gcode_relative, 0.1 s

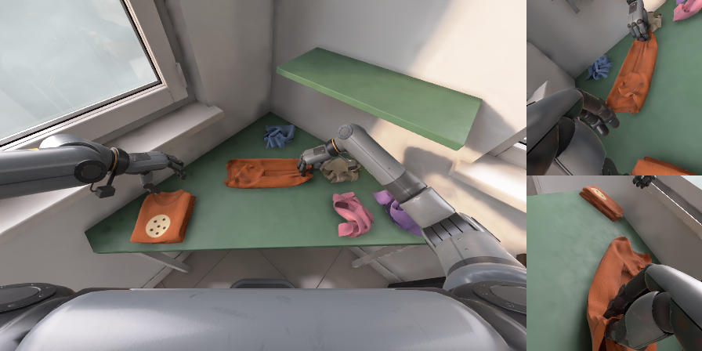R 549 -174 823, -1 10 -100, 5 99 10, 0, tips 16 40 124, 24 55 124, 6 54 126, -13 48 121. L 418 288 953, 0 -1 -100, -72 70 -1, 62, tips 17 -7 123, 27 -86 125, 6 -86 125, -16 -86 121. Base. Head 0 54. Camera 123 0 1401, 58 0 -81, 0 -100 0

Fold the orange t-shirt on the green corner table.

T1 G91 G1 X-0.2 Y0.4 Z2.4 A0.4 B0.0 C0.0 S0.0
